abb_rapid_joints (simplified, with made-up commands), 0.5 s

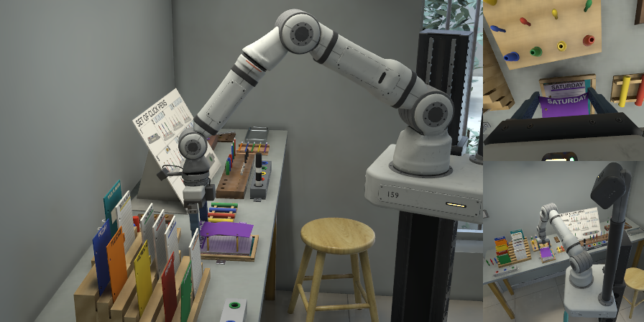R joints 55 54 88 5 41 13, 415 -474 840, 2 8 -100, -95 -32 -4, 94. Torso joints 554. Base. Camera 1723 303 1531, -85 -43 -32, -45 89 0
MoveAbsJ [54.5,53.8,88.2,5.4,41.1,12.6], v10, fine, tool0;
g_MoveTo 94.1;
Set_torso [554.4];
Set_base [0.0,0.0,0.0];

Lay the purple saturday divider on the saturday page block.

MoveAbsJ [54.2,53.4,90.5,4.5,36.0,11.1], v20, fine, tool0;
g_MoveTo 93.8;
Set_base [0.2,0.0,0.0];
